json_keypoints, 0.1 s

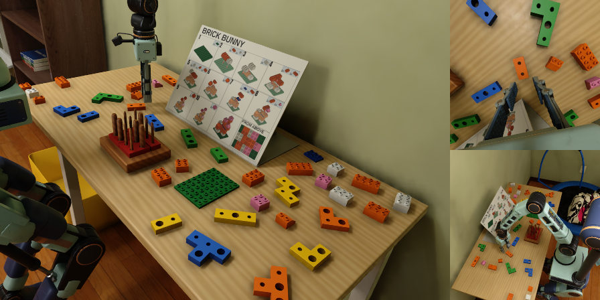R 476 5 55, -1 0 -100, 42 91 0, 43. Base. Camera -88 -958 539, 59 60 -53, 74 -67 7
{"arm": {"points": [476.9, 4.9, 175.0, 463.3, -23.5, 55.0, 489.3, 33.4, 54.9]}, "base": [0.0, 0.0, 0.000]}

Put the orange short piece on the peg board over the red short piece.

{"arm": {"points": [477.3, 3.8, 154.0, 464.8, -21.7, 34.0, 488.3, 29.7, 33.9]}, "base": [0.0, -0.2, 0.000]}
